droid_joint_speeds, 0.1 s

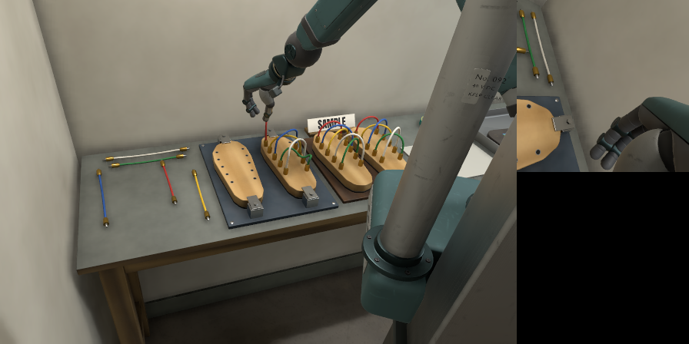R joints -54 36 107 0 -15, 405 480 127, 15 -6 -99, 41 91 1, 22, tips 15 29 124, 21 65 126, 4 66 125. Torso joints 683. Base. Camera -436 279 612, 77 18 -61, 27 -96 6

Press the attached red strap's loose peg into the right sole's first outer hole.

[0.00, -0.02, 0.06, -0.19, -0.71, 0.77, 0.000, 0.000, 0.000, 0.000, 0.000, 0.000, 0.000, 0.000, 0.000, 0.000, 0.000, 0.000, 0.00]
